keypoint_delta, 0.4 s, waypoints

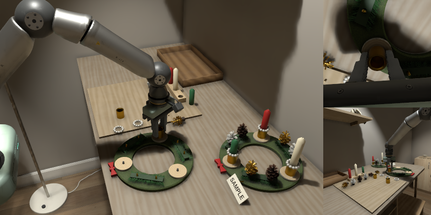R -16 639 771, -1 100 0, -67 0 -75, 29. Camera 1572, -1 57 82, 100 1 0

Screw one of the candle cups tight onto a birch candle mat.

R500500501512500462488500535
